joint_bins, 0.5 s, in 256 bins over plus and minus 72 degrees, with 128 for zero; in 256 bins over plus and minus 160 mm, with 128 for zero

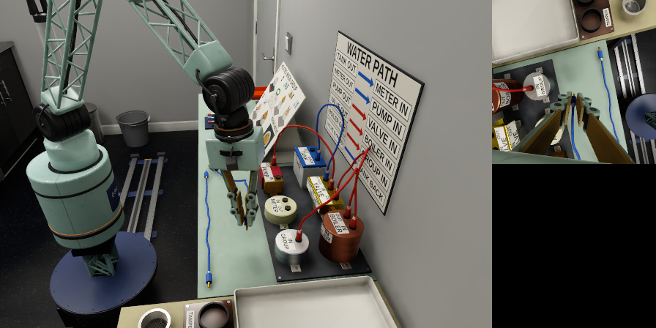R joints 41 30 101 0 42 -110, 631 -515 104, 9 -7 -99, -93 35 -11, 13. Torso joints 31. Camera 554 -1172 701, 10 83 -55, 99 -12 0

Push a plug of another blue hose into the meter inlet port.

133 124 136 175 121 106 0 128
